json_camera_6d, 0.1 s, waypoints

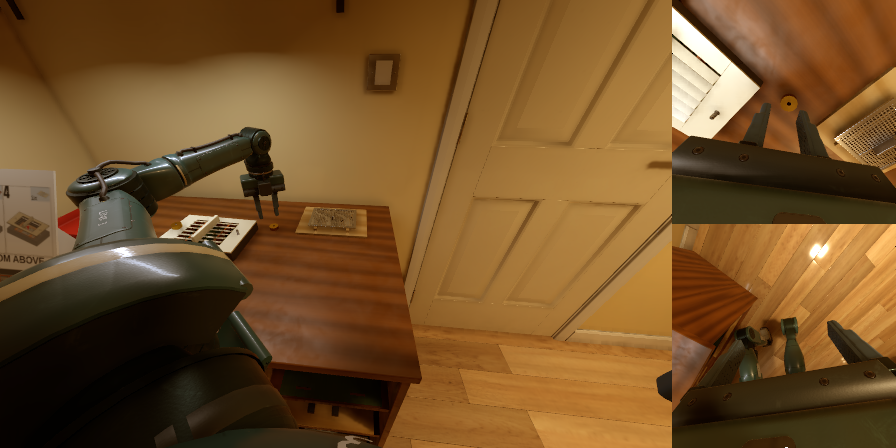R 365 178 178, 0 83 56, 71 40 -59, 110. L -204 -34 675, -1 83 56, 91 -22 34, 35. Base. Head 45 34. Camera 415, 0 -83 -56
{"right": {"position": [0.365, 0.178, 0.178], "rotation": [0.708, -0.397, 0.585, 0.707, 0.397, -0.586], "gripper": 0.110}, "left": {"position": [-0.204, -0.034, 0.675], "rotation": [-0.408, -0.510, 0.757, 0.913, -0.220, 0.344], "gripper": 0.035}, "base": [0.000, 0.000, 0.000], "head": [0.784, 0.595]}

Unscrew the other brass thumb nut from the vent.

{"right": {"position": [0.365, 0.178, 0.178], "rotation": [0.708, -0.397, 0.585, 0.707, 0.397, -0.586], "gripper": 0.110}, "left": {"position": [-0.216, -0.044, 0.666], "rotation": [-0.281, -0.536, 0.796, 0.960, -0.148, 0.239], "gripper": 0.035}, "base": [0.000, 0.000, -0.001], "head": [0.777, 0.595]}
